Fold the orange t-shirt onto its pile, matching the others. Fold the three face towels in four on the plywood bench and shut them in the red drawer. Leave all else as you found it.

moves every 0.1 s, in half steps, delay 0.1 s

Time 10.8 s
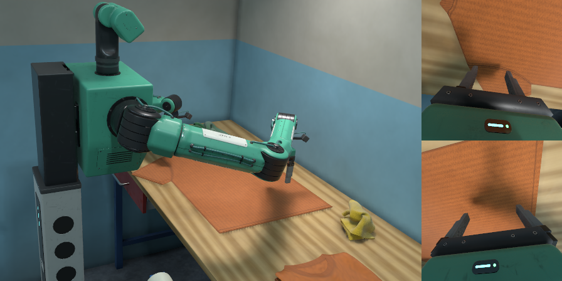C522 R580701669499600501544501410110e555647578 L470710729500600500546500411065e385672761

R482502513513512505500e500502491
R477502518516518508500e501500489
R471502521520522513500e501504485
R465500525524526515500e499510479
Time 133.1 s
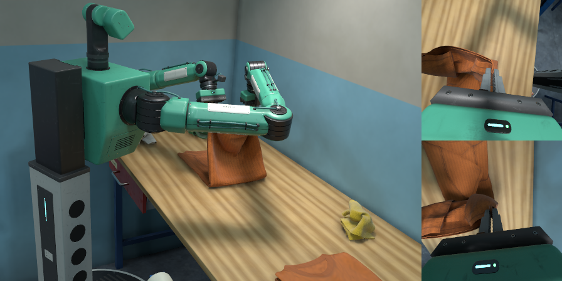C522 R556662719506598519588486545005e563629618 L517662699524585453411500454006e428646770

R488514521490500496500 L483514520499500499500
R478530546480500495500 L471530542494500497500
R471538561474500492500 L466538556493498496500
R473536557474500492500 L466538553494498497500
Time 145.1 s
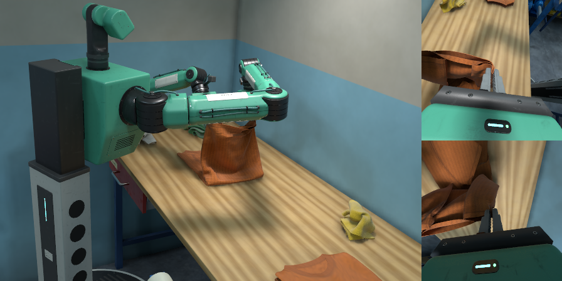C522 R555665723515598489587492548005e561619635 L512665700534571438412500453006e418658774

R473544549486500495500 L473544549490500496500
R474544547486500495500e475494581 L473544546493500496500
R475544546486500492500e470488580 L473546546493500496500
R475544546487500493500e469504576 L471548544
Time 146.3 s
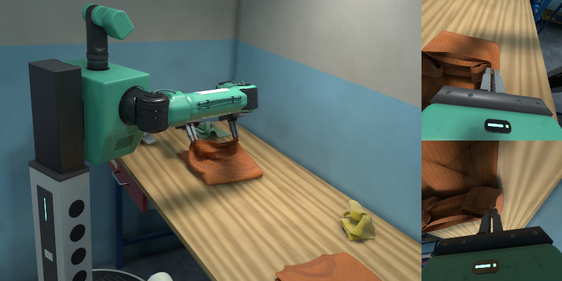C522 R541697752527588462587495549005e541629681 L496696728538561430412500453006e386681777

R488530521497502500500 L486532523
R485532521496502499500 L486534523
R485532524 L486532523
R486532523499500499500 L485532521
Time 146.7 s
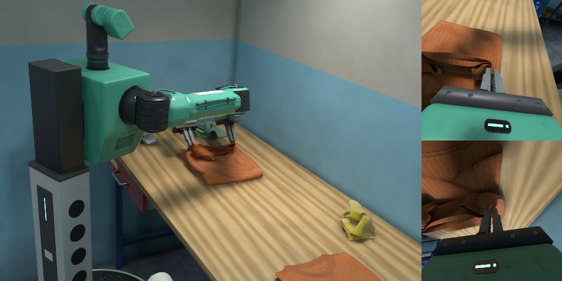C522 R538704757527587459587496549005e534634688 L494704734537561431412500453006e382682777

R486530520497500500500 L485530521
R488526519 L488528519501500501500
R489524514 L490526516
R490522513 L492522514504500501500
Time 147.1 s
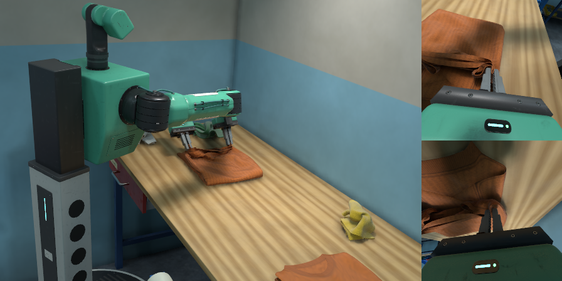C522 R535710762526587457587497548005e527639694 L491710738537562431412500453006e378684777

R490522513 L490522513504500501500
R489522514 L489522514
R490522513 L489522514503500503500
R493512507 L494512509
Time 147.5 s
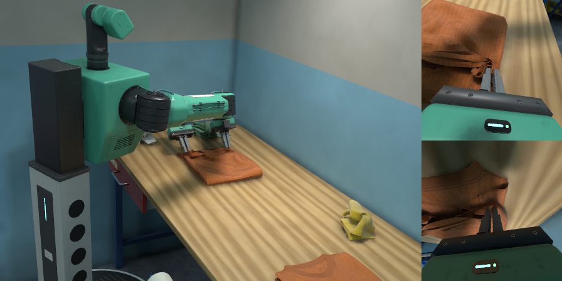C522 R533716765526587458587497548005e522643698 L489716742537563432412500453006e376685776

L497504500
R500498497
hold
hold
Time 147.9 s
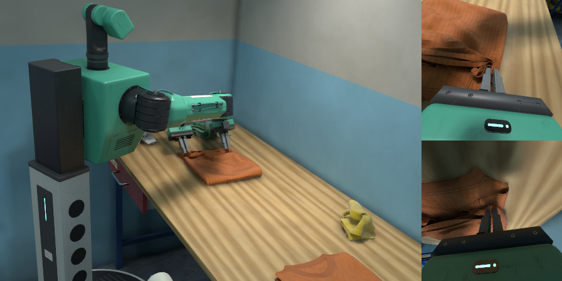C522 R533717766526587458587497549005e520644699 L488717742536564432412500453006e375685776

hold
L501498499
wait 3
R494500503e482498513 L496500504503500500500
R490502510503500500500 L493502513504500501500
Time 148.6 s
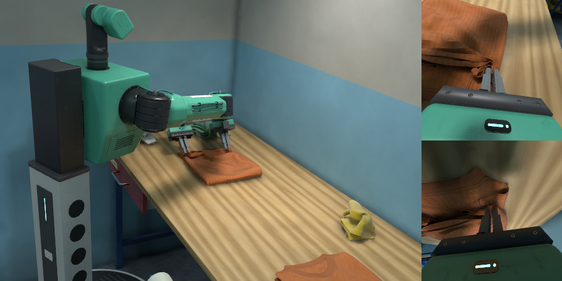C522 R533717766526587458587497549005e520644699 L489717742536564432412500453006e376685776

R488502513504500501500 L490504516504500501500
R489502512506500503500 L492504514504500501500
L496502507
L499500501501500501500
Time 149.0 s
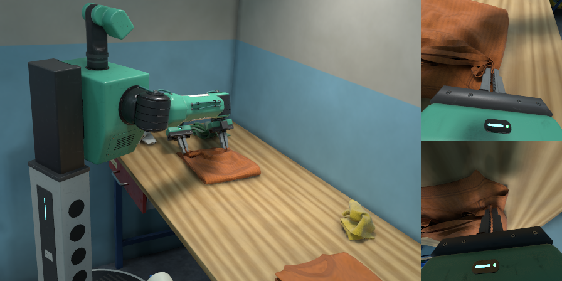C522 R531718769526588460587497548005e517644701 L487718746535566434412500453006e374684777

R500498497
hold
hold
R500498497500500500506 L499498499500500500506
hold
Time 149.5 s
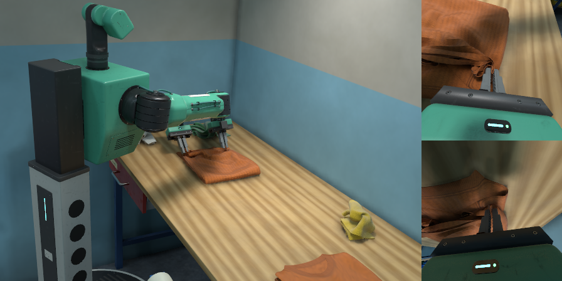C522 R530718770525588460587497548005e517644701 L487718746535567434412500453006e375684777

R499498496500500500512 L500498497500500500512
R499498496 L500498497
R500498497500500500512 L500498497500500500512
hold
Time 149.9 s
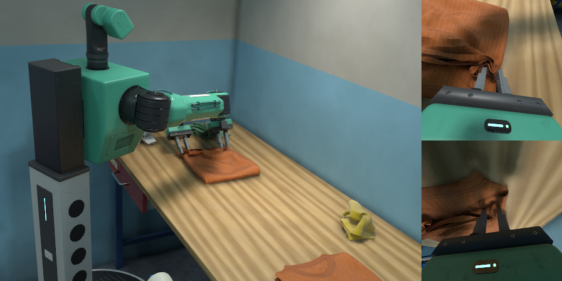C522 R530718770525588460587497548024e517644701 L487718746535567434412500453024e374684777

hold
R496496501503500503500 L496496504503500500500
R492490509509500506500 L492492514506500503500
R490486516513500510500 L489490520509500506500
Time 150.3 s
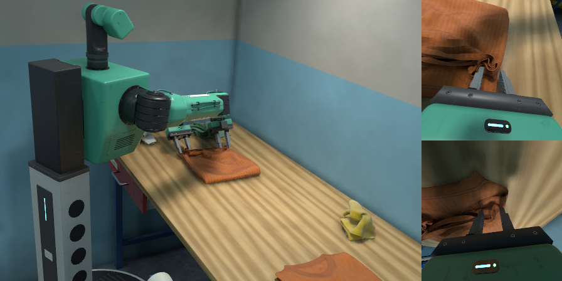C522 R530718770525589461587497548036e517644701 L486718746535567435412500453036e374684777

R489484517513502510500 L486488520509500506500
R489486517513502510500 L486488520510500504500
R489486517513500510503 L488488521509500503503e497478514
R492480511514500511500 L489482517513500507500
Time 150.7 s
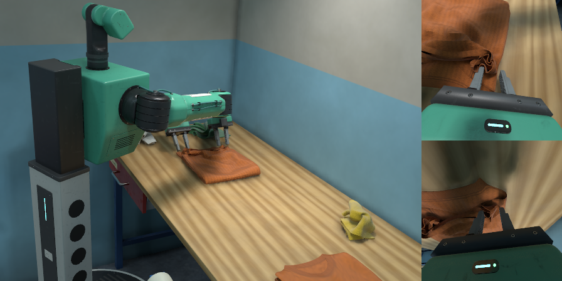C522 R528715774518593469588499548036e519642700 L484716751533572439412500453036e373680780

R496472507516500510500 L490472510521500512500
R497466503519500510503 L493464504527500515500
R499464501519500510505 L493462504529500514505
R499466501517500511500 L493462504527500515500
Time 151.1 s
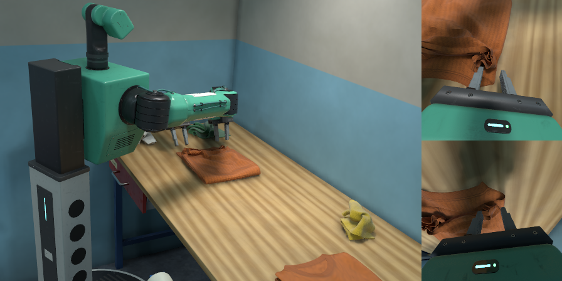C522 R527710777512597480588499548042e525639695 L482711754527582450412500453039e374673784

R497466503517500511500 L492462506527500515500
R499474501513500507500 L493472504520500511500
L497486500511500505500
R499496499501500501500
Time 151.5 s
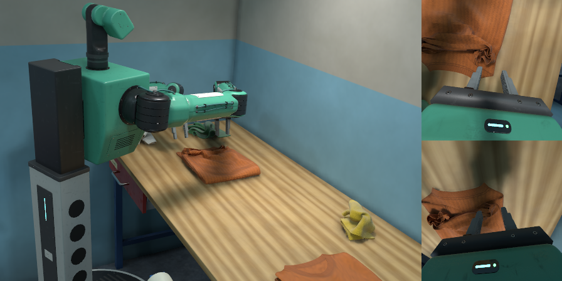C522 R527703778505600491588500548044e532637690 L480703756519592466412500452044e379664787

hold
hold
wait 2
R500500497 L500498497
hold
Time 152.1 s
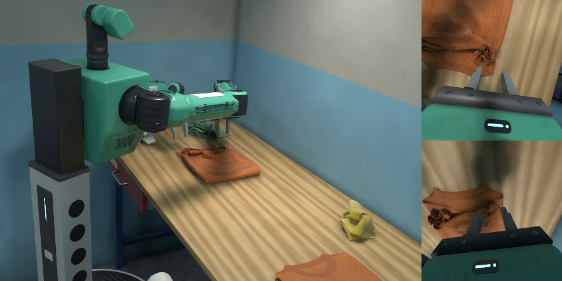C522 R527703778504600492588500548044e533637689 L480703756518593467412500452044e379664787

L500498497
hold
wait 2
Le504522490
Le508544480
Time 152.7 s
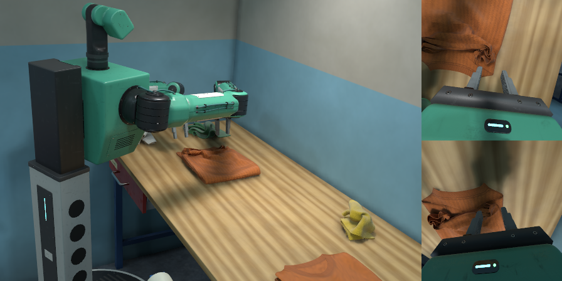C522 R527703778504600492588500548044e533637689 L480703756518593467412500452044e379664787

R500498497e496496504 Le509554473
Le508542477
hold
hold
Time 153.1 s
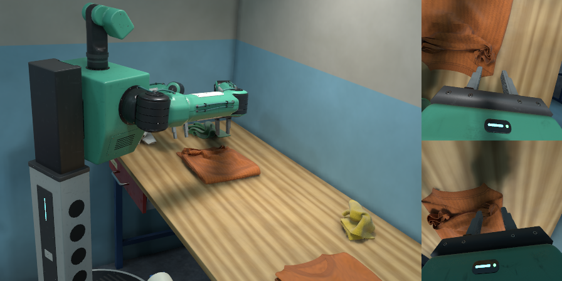C522 R527703778504600492588500548044e533636689 L480703756518593467412500452044e380673783

hold
R500498494 L500498494499486504500
R501498490 L498496490499472507500
R503498489 L498496487499468510500
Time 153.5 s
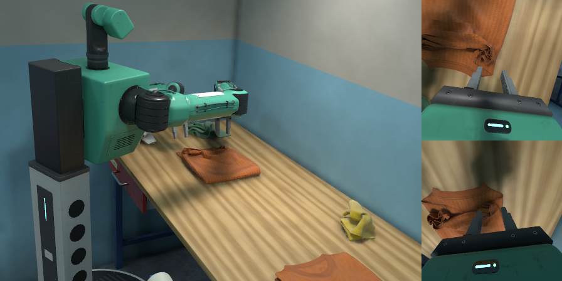C522 R527703778504600492588500548044e533636689 L481703755518593468416498446044e381674782

R503498489500500500503 L500496489500466511500
R503498489 L503496489500466511500
R503498489 L501496487499466510500
R501498490 L500496489500466508500
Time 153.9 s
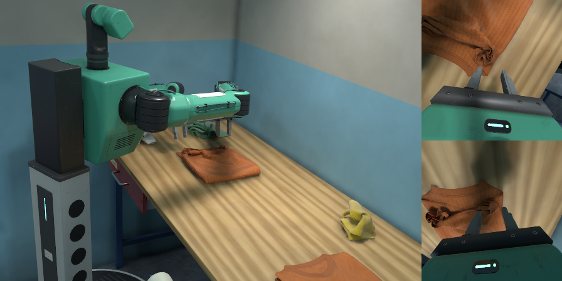C522 R528703776504600492588500547047e535636687 L481703753518594472432492427044e382674782

R501496490 L500496489500466508500
R503496489 L500496489500466511500
R504498490 L498496487500468511497
R504500490 L500496489499468510500
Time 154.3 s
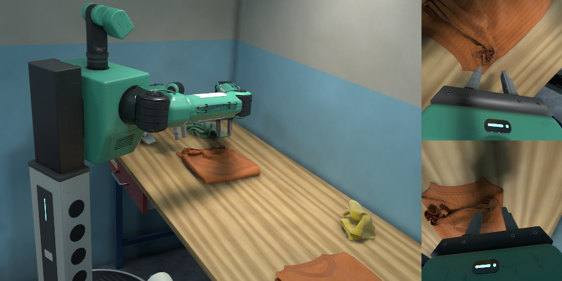C522 R528703774504600492588500547047e536636686 L481702751518596477453487412044e383675781

R501498490499500499500 L500498489499466510500
R501498490 L500496489499466510500
R501498490 L500496489500466508500
R503498489 L500496489502466510500
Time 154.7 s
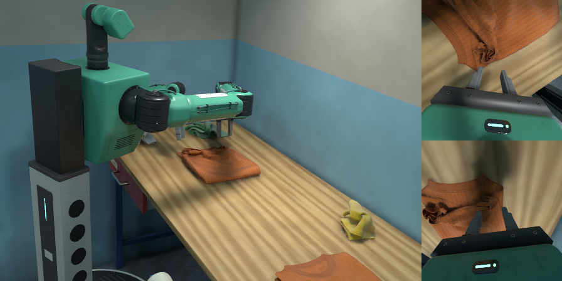C522 R529703772505599491588500548047e537636685 L481702749516597480478484404041e385676780

R503498489 L500496489500466511500
R503498489 L500496489499468510500
R501498490 L500496489499468510500
R501498490 L500496489499466510500e516490501
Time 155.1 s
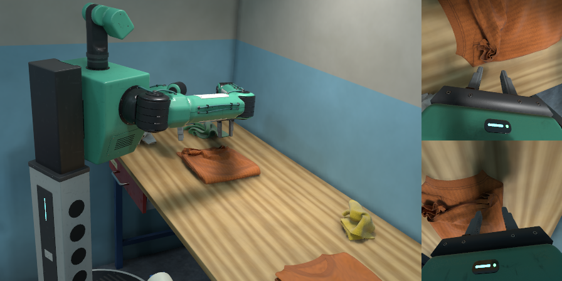C522 R530703770505599491588500547047e539636683 L481701747513598484503483401041e388677779

R501498490500500500503 L498498490499466510500e513478510
R504498490 L498496490499466510500e513480507
R503498491 L500496489500466511500e516484504
R501498490 L500496489502466510500e517486503
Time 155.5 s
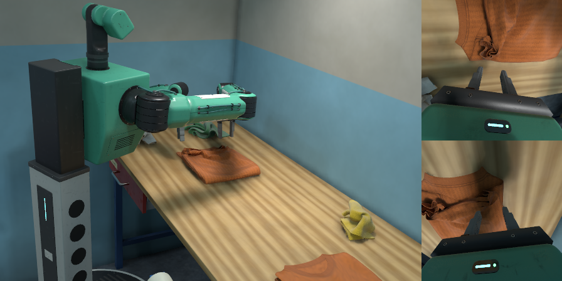C522 R531703769505599491588500547050e540636681 L481701745510599486530484406041e391674780

R501498490 L500498489500468508500e516482504
R503498489499500499500 L504498490499468507500e510480507
R500500489 L506500491497468506500e511488503
L504502496497480503500e507498498
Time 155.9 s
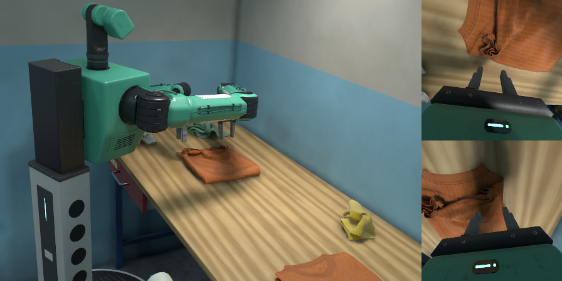C522 R531703767505599491588500547050e541636680 L482701743507599488553486416041e394670781

hold
L499498499
hold
R500498497
hold
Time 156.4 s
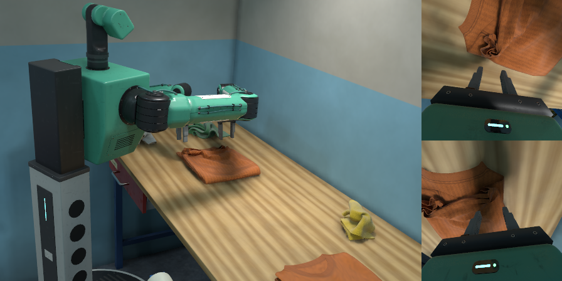C522 R531704766505599491588500547050e542636679 L483701743506599487558486420041e395670781

L497498500
hold
hold
hold
R500500494 L503502497500484503500
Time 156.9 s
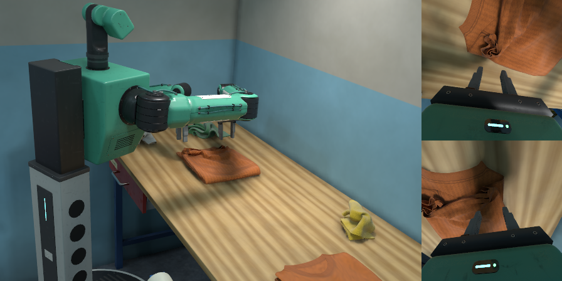C522 R531704766505599491588500547050e542636679 L482701743506599487558486419041e394670781

R500502492 L507504493499470504500
R500502489 L508504491499466504500
R500502489 L508502491497466503500
R501502487499500499500 L510502490497466503500
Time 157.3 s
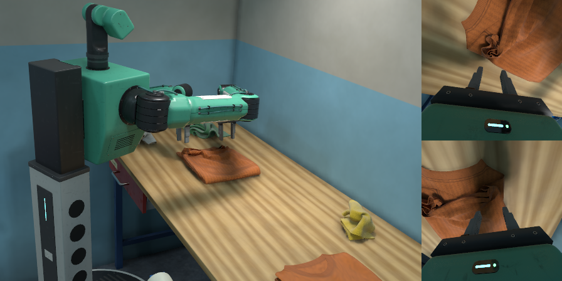C522 R532704765505599491588500547050e542636678 L484702742506599488571487431041e396671779

R501502487 L510502493499466504500
R500500489 L510502493499464504500
R500502489 L508504491499464504500
R500502489 L508504491499466504500e510494498
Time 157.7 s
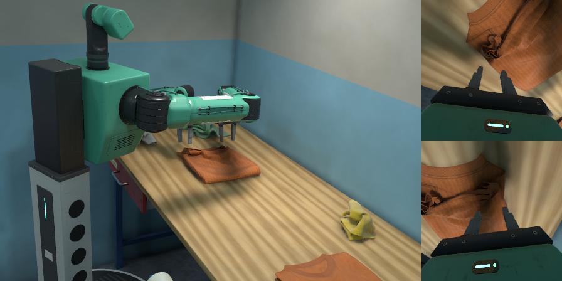C522 R532705763506599490588499547050e544637676 L486703741506599488587488452041e398674777

R501502487 L508504491497466503500e509480508
R500500489497500500500 L508502494497466503500e507488504
R500502489 L507502493499466504500e511504494
R500502489 L508502491499466504500e511510488
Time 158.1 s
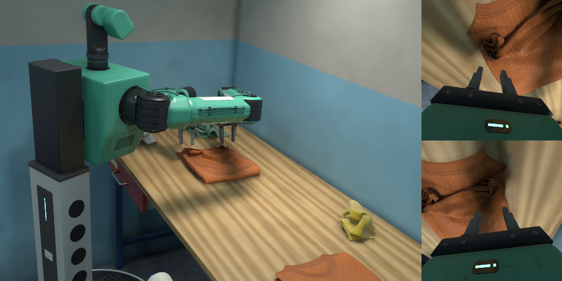C522 R533706760506599489588500547050e545637675 L488704739507599488597491476041e400672777

R501502487 L508504491496466504500e511510488
R503500489 L510504493497466503500
R500502489 L510504493499466504500
R498502490499500499500 L508502491499466504500
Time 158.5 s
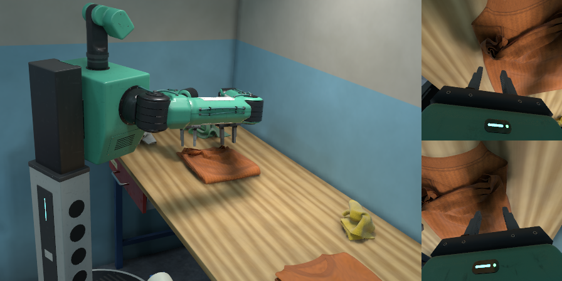C522 R533707758506599489588500547050e546637673 L490705738507599488600493501041e402674775

R500502489 L508502491497464503500
R500502489 L507504493497464503500
R500502489 L507504493499466504500
R501502490 L508502491499466504500
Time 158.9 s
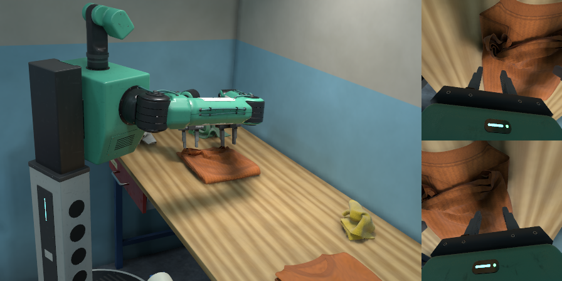C522 R533708756507599488588500547050e547638672 L493706736507599488596497527041e404677772

R501504490 L510506493499468504500
R498516490e499504504 L510520496499480501500
R496528493 L510534501
R494534494 L510540504500500500500
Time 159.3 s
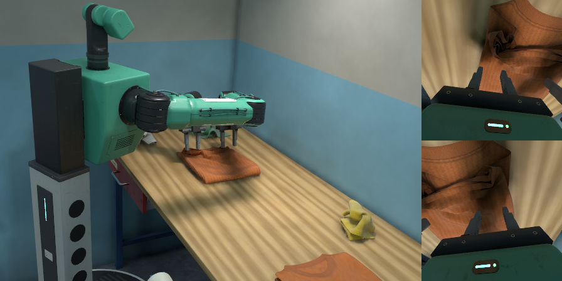C522 R534710754507599488588500547050e548638670 L495709735507599488588500547041e406680770

R494534494 L511540503
R497522497 L506524500
R499506499
hold
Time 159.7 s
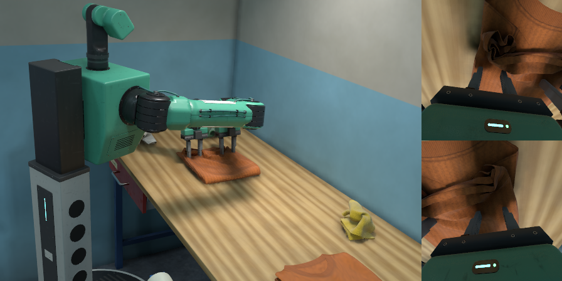C522 R533717754506599488588500547050e547641670 L497717736506599488588500547041e407682768

L499498499500500500497
hold
L499498499
hold
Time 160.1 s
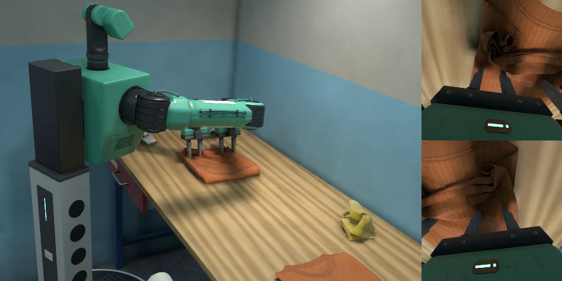C522 R533717754507599488588500547050e547641670 L497717736506599488588500547038e407682768

R497496500
R496496501
hold
hold
hold
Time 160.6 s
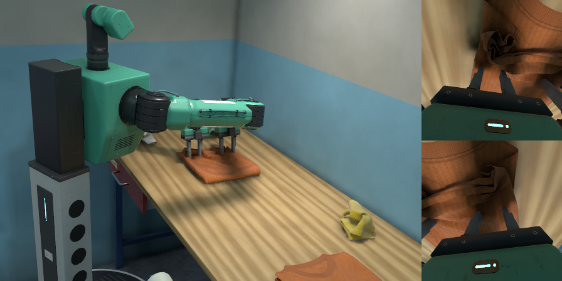C522 R533716754506599488588500547050e547641670 L497717736506599488588500547038e407682768

hold
R494502509 L492502509e492494509
R489504517 L486506517
R486506523 L483506523
R486506523 L481506523
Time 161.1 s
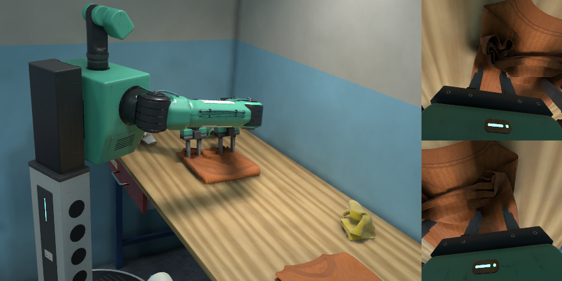C522 R532717756506599488588500547050e546642672 L496717738506599488588500547038e405682769

R486504526 L479504524
R486500531 L479500527
R485498533 L478500529
R485500533 L476500530
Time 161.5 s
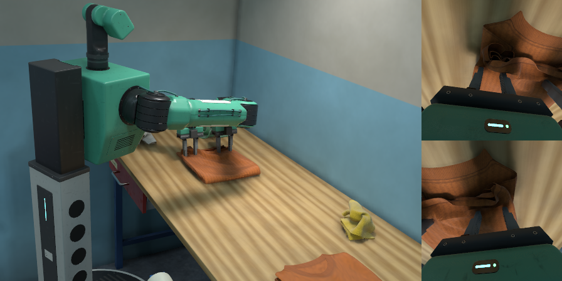C522 R529718763506599488588500547050e541643678 L492718744506599488588500547038e400682771

R488500533 L476500530
R486498534 L478498529
R485498533 L476500530
R485498533 L476500527
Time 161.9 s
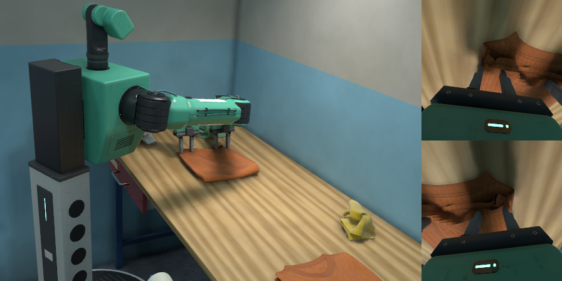C522 R527719770506599488588500547050e536644685 L487719750506599488588500547038e394682774

R488498533 L478500529
R488498533 L478500529
R486500531 L478500529
R488496530e455498538 L478496526e476490513
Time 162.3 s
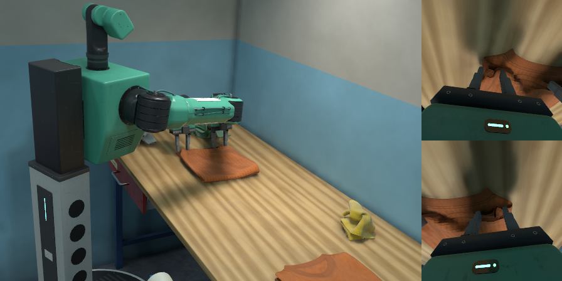C522 R524719777506599488588500547050e529645692 L482719757506599488588500547038e389681776

R495480523 L481482520
R502464516 L486464512
R504456510 L490456507
R504458510 L490458507
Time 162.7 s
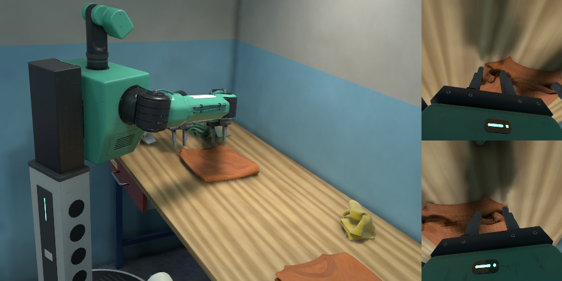C522 R523714783506599488588500547050e523643696 L479714761507599488588500547038e385679779

R503474506 L493474504
hold
hold
hold
hold
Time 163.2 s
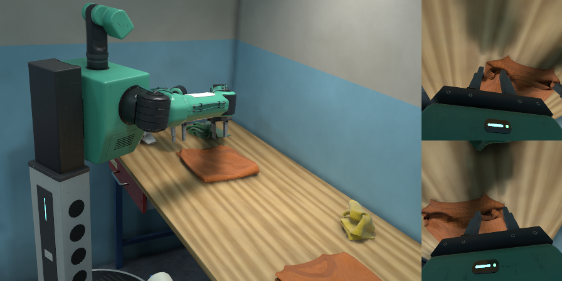C522 R524710784506599488588500547050e522640698 L478710762506599488588500547038e384676780

hold
hold
R500498494
hold
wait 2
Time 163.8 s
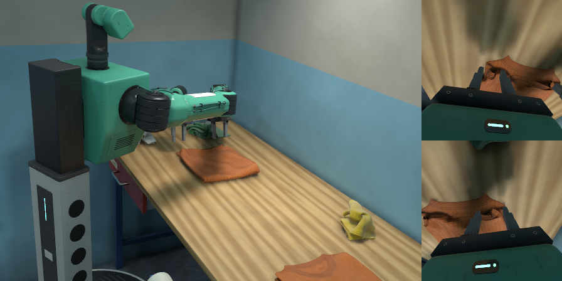C522 R524710784506599488588500547050e523641697 L478710762506599488588500547038e384676780

B503498500
B512492500
B522485500
R507502498500500500500 L507502498500500500500 B526483500
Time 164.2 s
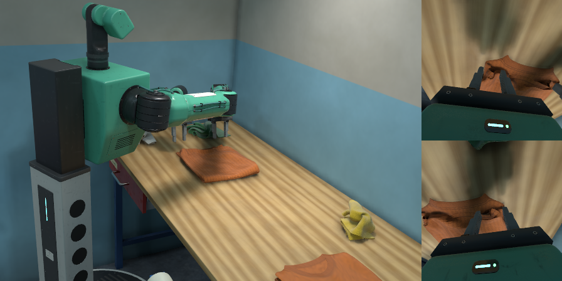C522 R525709784507599488588500547050e525641698 L479710763507599488588500547038e387676781

L507502498 B519487500
hold
hold
hold
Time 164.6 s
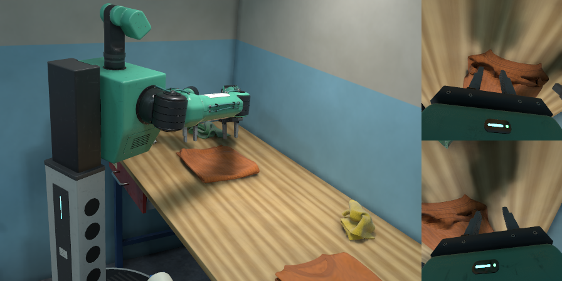C522 R537711788506599488588501547050e534640701 L491711766506599487588501547038e396677784

hold
hold
hold
hold
